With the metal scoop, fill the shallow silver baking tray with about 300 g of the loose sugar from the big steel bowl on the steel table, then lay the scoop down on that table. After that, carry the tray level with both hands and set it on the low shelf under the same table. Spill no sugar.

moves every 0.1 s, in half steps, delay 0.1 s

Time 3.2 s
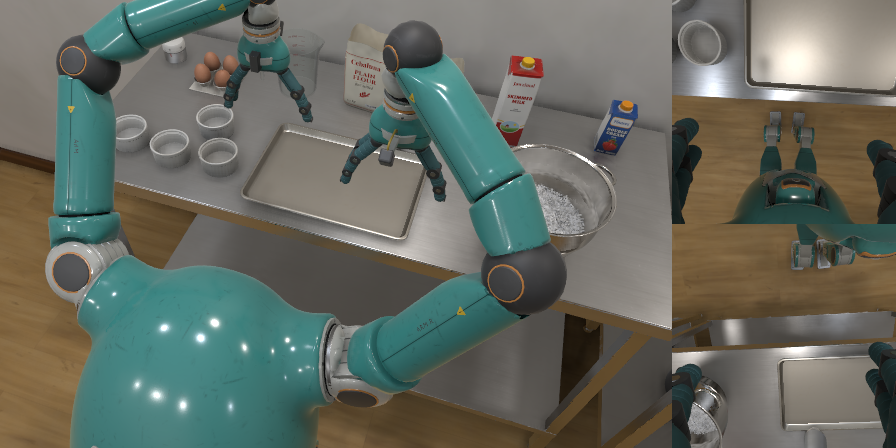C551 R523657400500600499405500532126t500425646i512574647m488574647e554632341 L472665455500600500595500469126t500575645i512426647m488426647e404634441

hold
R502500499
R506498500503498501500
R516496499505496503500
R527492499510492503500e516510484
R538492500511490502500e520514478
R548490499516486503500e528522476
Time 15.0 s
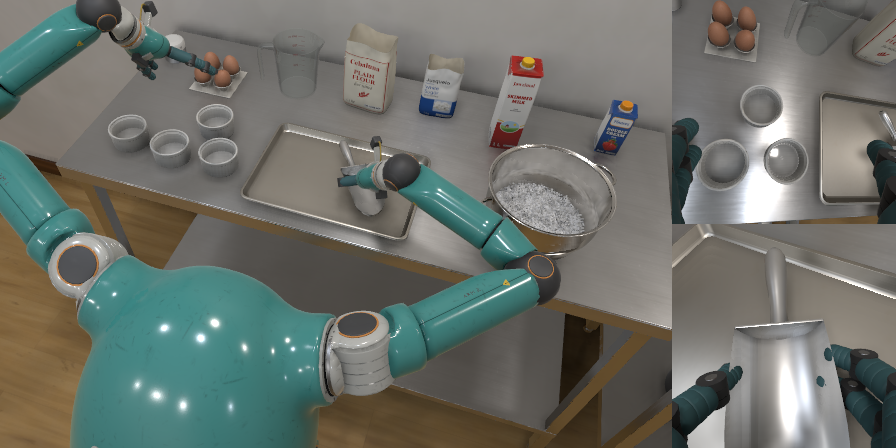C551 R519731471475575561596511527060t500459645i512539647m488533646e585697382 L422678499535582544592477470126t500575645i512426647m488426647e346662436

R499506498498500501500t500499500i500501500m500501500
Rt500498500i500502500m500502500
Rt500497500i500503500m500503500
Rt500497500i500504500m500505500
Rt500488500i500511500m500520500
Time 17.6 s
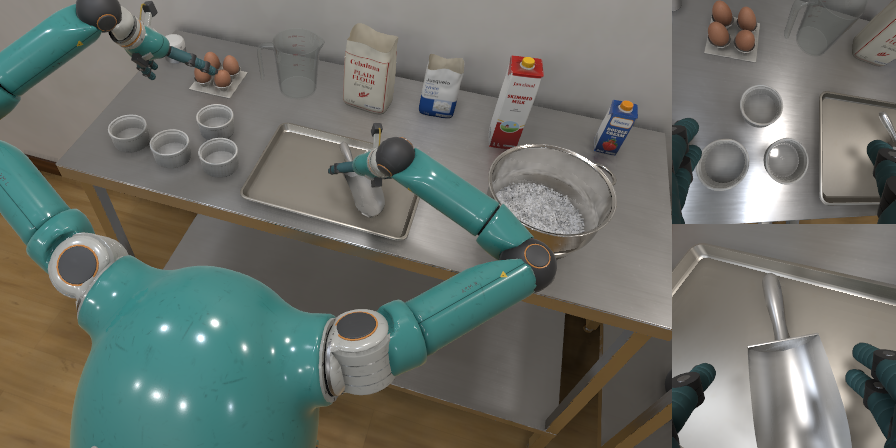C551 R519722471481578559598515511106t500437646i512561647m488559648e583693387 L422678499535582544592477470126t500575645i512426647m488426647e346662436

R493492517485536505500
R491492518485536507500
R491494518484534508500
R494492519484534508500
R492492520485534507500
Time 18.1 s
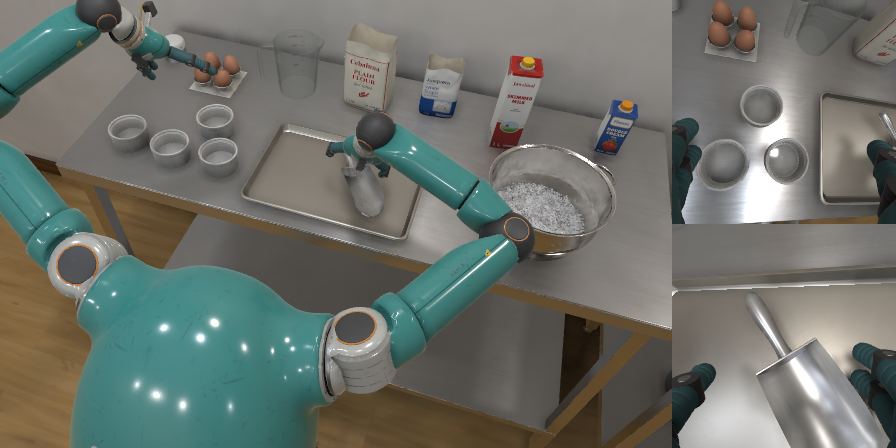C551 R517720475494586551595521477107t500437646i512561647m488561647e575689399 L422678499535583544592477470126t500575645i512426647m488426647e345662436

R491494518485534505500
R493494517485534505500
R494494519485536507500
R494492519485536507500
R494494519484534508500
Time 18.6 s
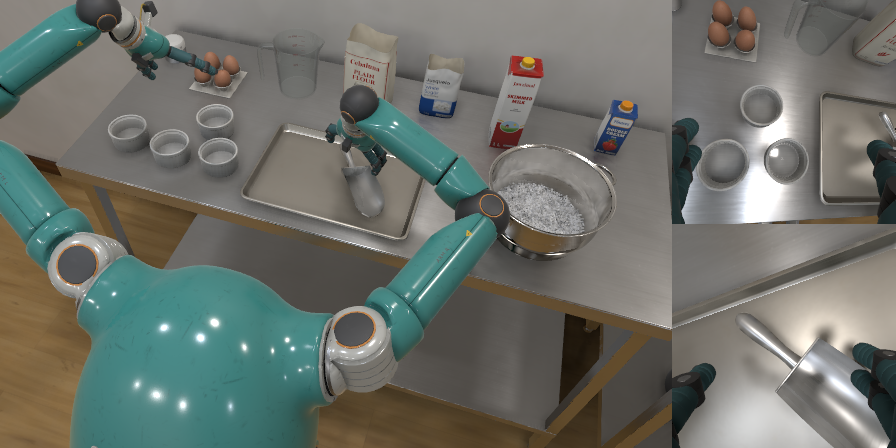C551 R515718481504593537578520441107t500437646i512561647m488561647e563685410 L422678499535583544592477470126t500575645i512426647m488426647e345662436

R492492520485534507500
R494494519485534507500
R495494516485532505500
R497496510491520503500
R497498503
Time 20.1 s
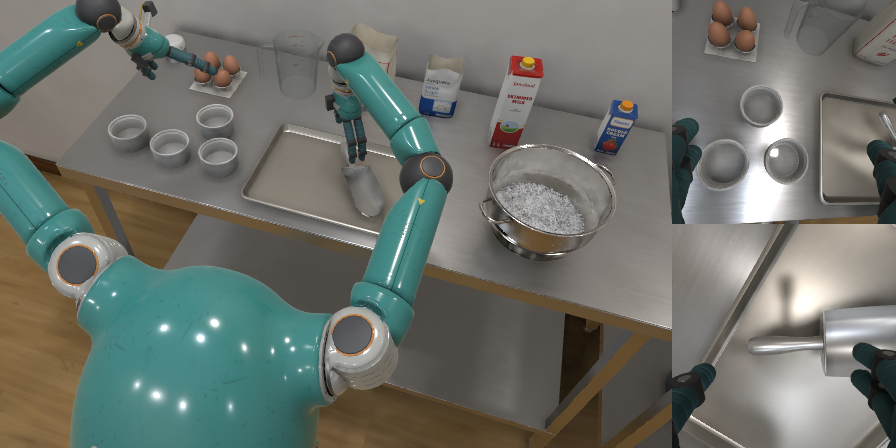C551 R512714489505600507528505404107t500437646i512561647m488561647e542678422 L422678499535582544592477470126t500575645i512426647m488426647e346662436

hold
R500500500
R500502500
R503508501497498505500
R507514502498498511500
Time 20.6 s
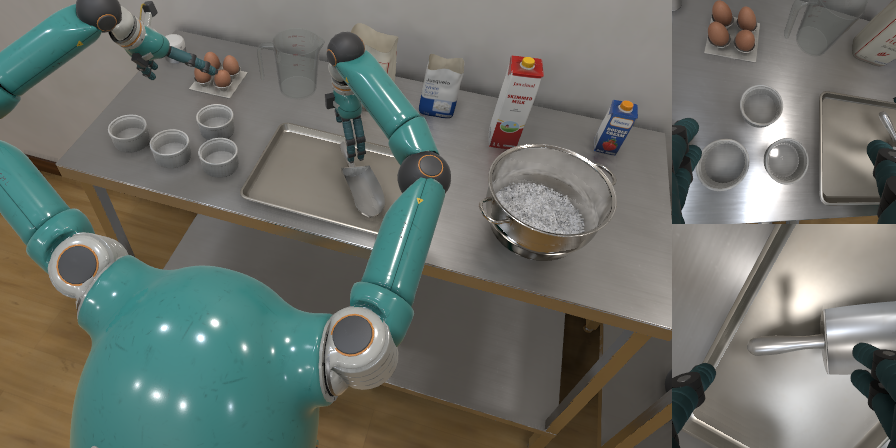C551 R512714489505600507526505404107t500437646i512561647m488561647e541678422 L422678499535583544592477470126t500575645i512426647m488426647e346662436

R510526505494498519500
R512536504492498526500
R508540506493496523500
R505538503496498514500
R498534501498498507500
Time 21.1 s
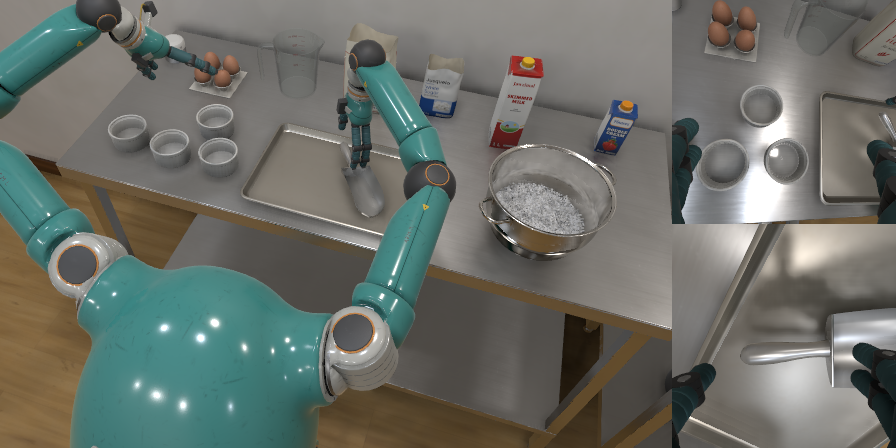C551 R514721490488599502528505404107t500437646i512561647m488561647e545684422 L422678499535583544592477470126t500575645i512426647m488426647e345662436

R498528501
R498522501
R498514501
R498506501
hold
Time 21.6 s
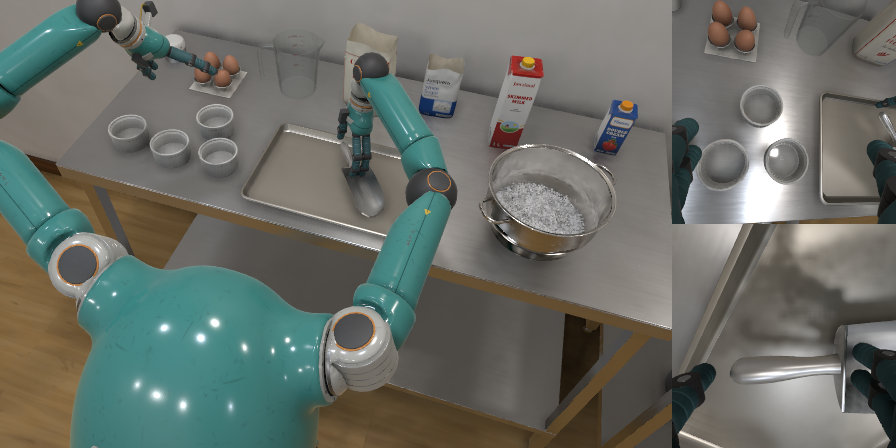C551 R513728491485599501528505404107t500437646i512561647m488561647e546688422 L422678499535583544592477470126t500575645i512426647m488426647e346662436

hold
hold
R499500498
R499502496t500506500i500497500m500497500
Rt500514500i500489500m500489500
hold
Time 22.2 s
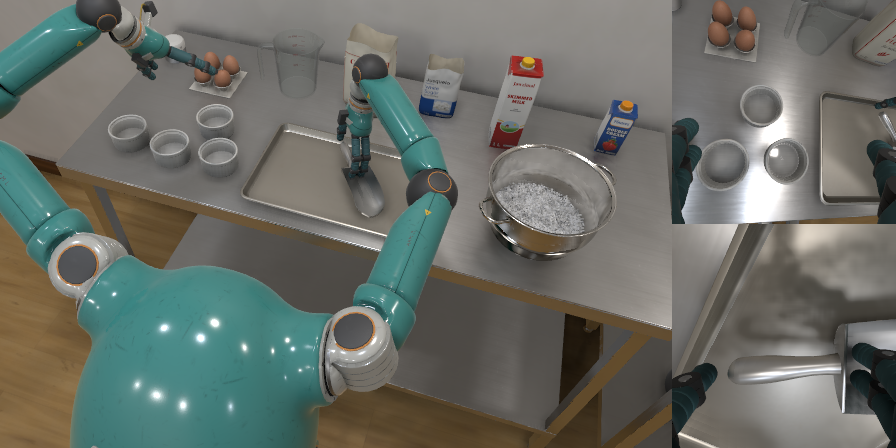C551 R513729490485599501528505404103t500440646i512560647m488560647e546688422 L422678499535583544592477470126t500575645i512426647m488426647e346662436

Ri500489500m500489500
Rt500499500i500497500m500497500
Rt500506501i500492500m500491500
Rt500523500i500482500m500482500
Rt500536496i500473498m500473498
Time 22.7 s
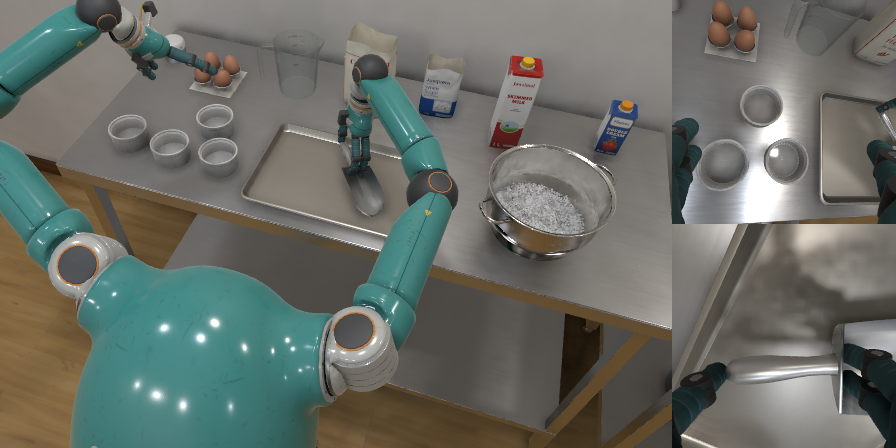C551 R513729490485599501528505404086t500447646i512550647m488550647e547688422 L422678499535583544592477470126t500575645i512426647m488426647e346662436

hold
Rt500540492i500469496m500469496
hold
Rt500539492
hold
R500498500 L500498500
R500486500e499484498 L501486497502500499500e500500506
R500464500502500499500e494462494 L501466496e502494512
R500444500e489444491 L499450496502500499500e505484515
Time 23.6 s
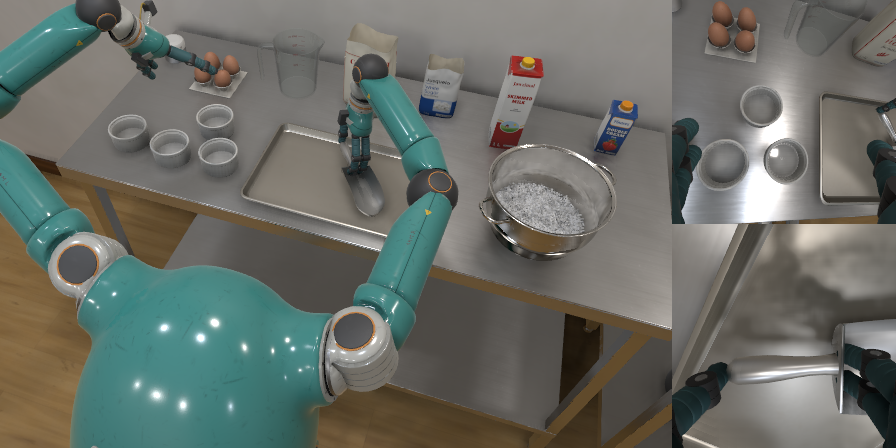C551 R513728490485599501528505404083t500449646i512549647m488549647e547687422 L422677499535582545592477470126t500575645i512426647m488426647e346662436

R499440498e484440491 L499444498e510480516
R499452498e483448493 L500452500e510480516
R500462500e480454492 L500462500e508482512
R501476502e476460491 L501474504e507484508
R499498503498500501500e477474493 L502496506498500501500e505494509
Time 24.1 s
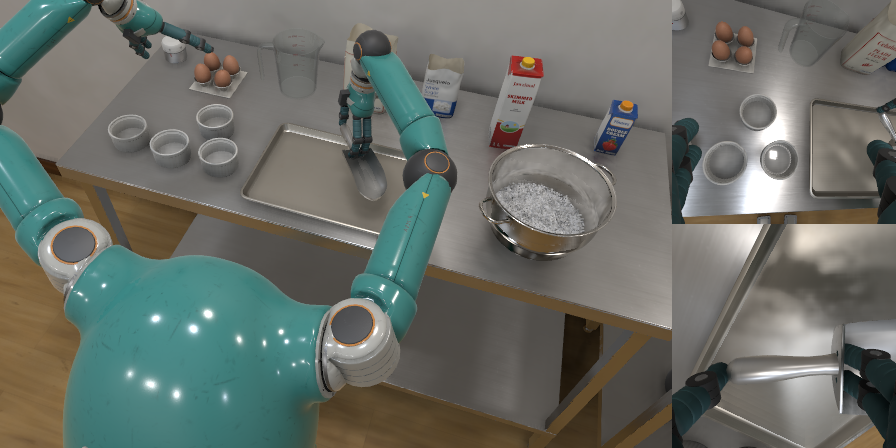C551 R513714490485599502528506404083t500449646i512549647m488549647e543673419 L422664499536582545592477470126t500575645i512426647m488426647e348657440

R500512500 L502510506e505506509
L501510504498500501500
L500500500
hold
hold
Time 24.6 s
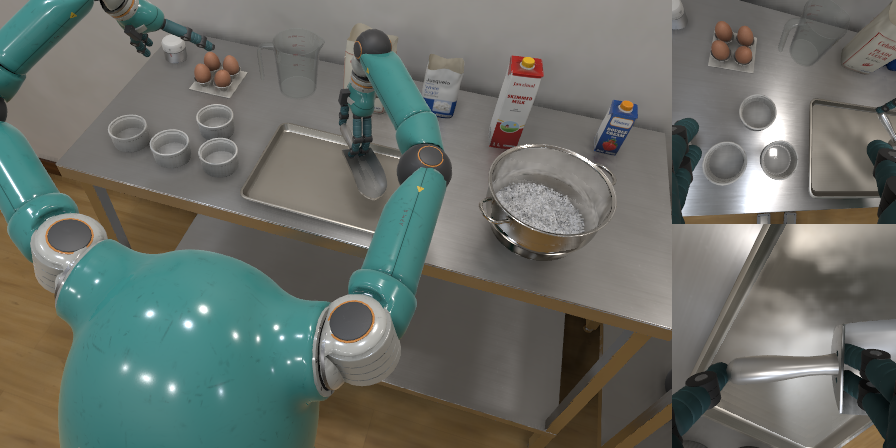C551 R513714490485599501528505404083t500449646i512549647m488549647e540670419 L422664500535582544592476470126t500575645i512426647m488426647e349657442

R500492500
R501484502
R502466499
R503450497499498498500
R510442492504492494500
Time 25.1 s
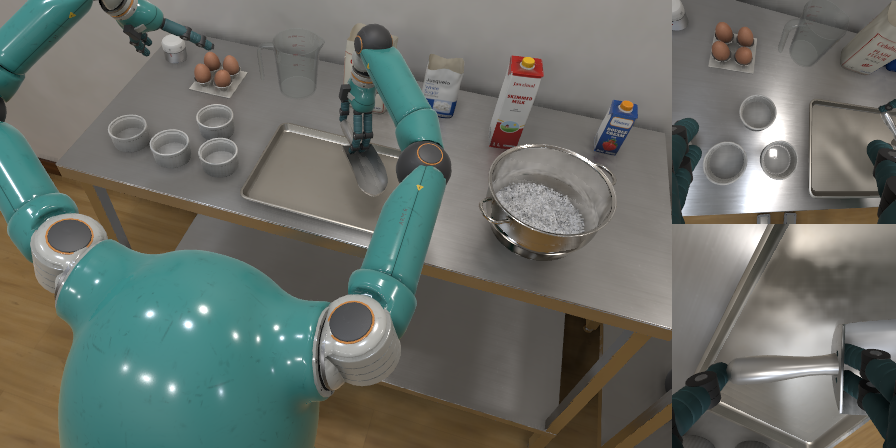C551 R513711490485599501528506404083t500449646i512549647m488549647e539668419 L422664499535582544592476470126t500575645i512426647m488426647e349657441

R518442485508486493500
R531442479514482491500
R537446473517476488500
R540448469519472487500
R542450469519472487500
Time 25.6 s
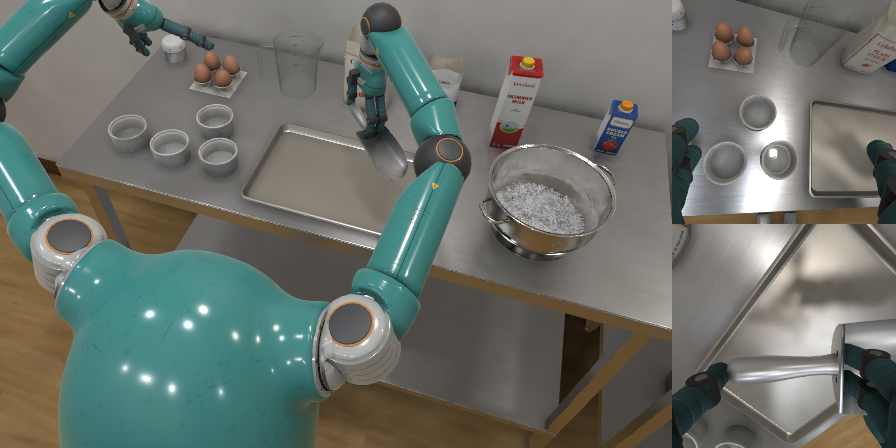C551 R519696486491599509542512410083t500449646i512549647m488549647e547660413 L422663499535582544592476470126t500575645i512426647m488426647e349657441

R543450471519472487500
R543452471518472485500
R544452468518472485500
R544452468519472487500
R550456468517474488500
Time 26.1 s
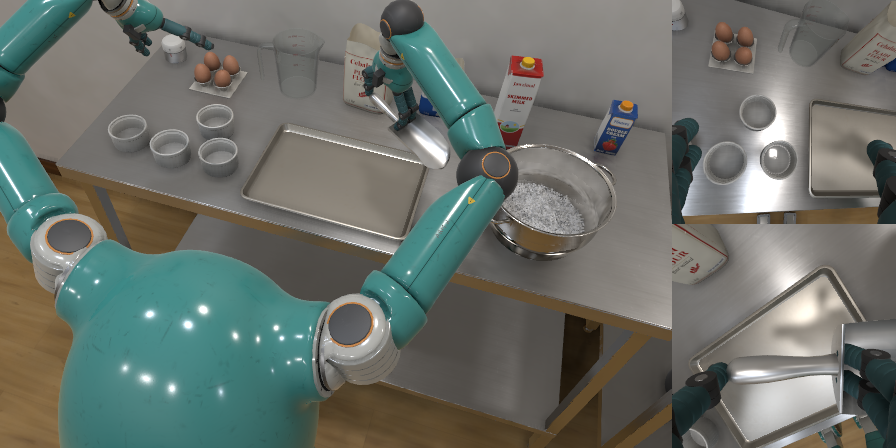C551 R531683478499596526566520427083t500449646i512549647m488549647e562655401 L422663499536582544592476470126t500575645i512426647m488426647e349657441

R558466466515478489500
R570476464512484492500
R583486459511490494500
R593494456509494495500
R597500455507496496500
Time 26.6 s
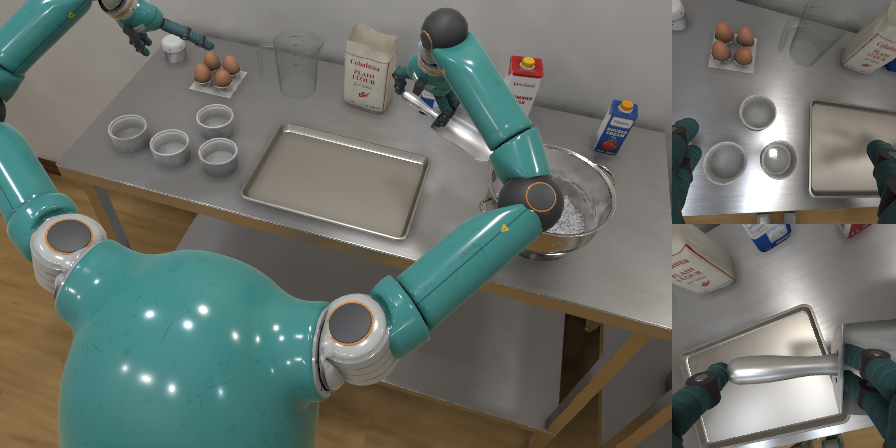C551 R548675469502592540579523444083t500449646i512549647m488549647e575655385 L422663499536582544592476470126t500575645i512426647m488426647e349657441

R599500456507496496500
R599502456507496496500
R599500456507496496500
R599502456507498496500
R600500453509498495500
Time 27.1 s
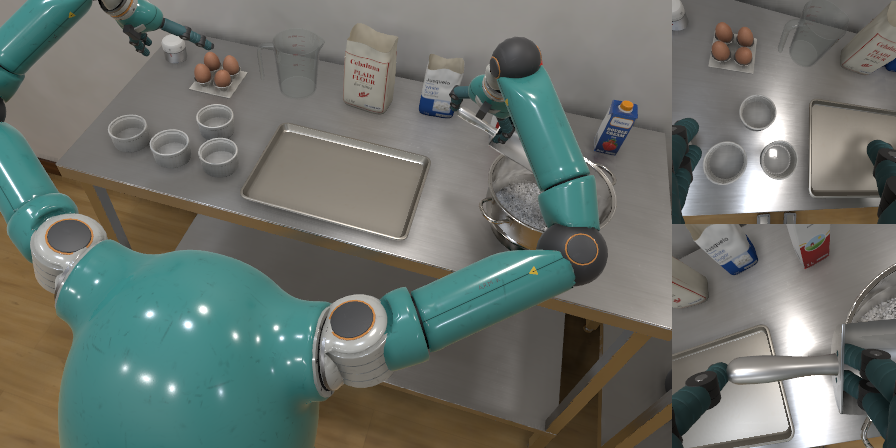C551 R574675457503588547582524449083t500449646i512549647m488549647e585658365 L422663499536582544592476470126t500575645i512426647m488426647e349657441

R598502454507496496500
R601500455507498496500
R597502457507498496500
R592502458507498496500
R584502461507498496500
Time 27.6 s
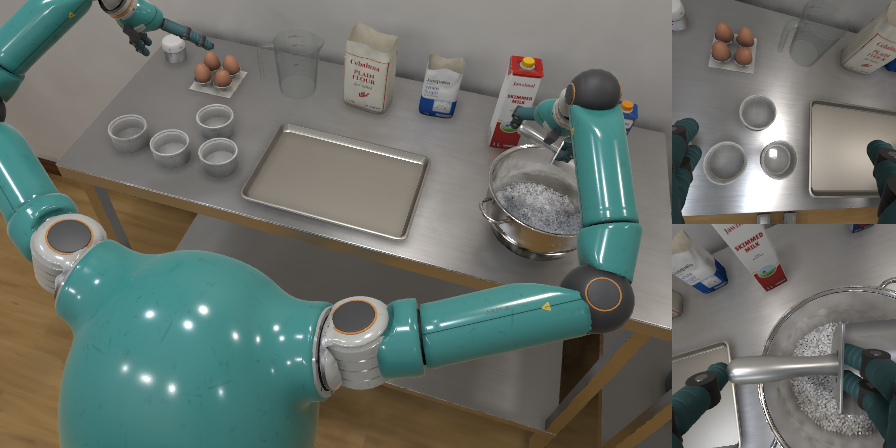C551 R601675445505584554585525453083t500449646i512549647m488549647e588658347 L422663499536582544592476470126t500575645i512426647m488426647e349657441

R564500470505498496500
R542500480
R520500491
hold
R502500499
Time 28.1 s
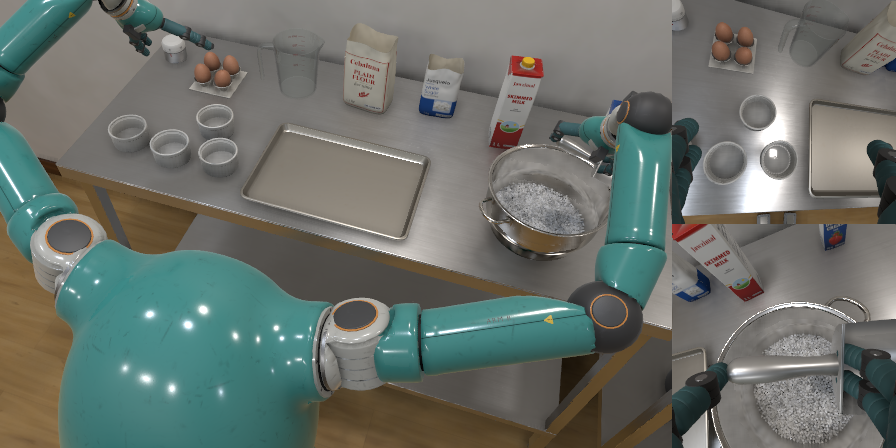C551 R616675438506582557586525455083t500449646i512549647m488549647e588658341 L422663499535582544592476470126t500575645i512426647m488426647e349657441

hold
hold
R494496502501498504500
R489490506503496508500
R482480510504494518500e499498517
R475474515503492527500e498494530
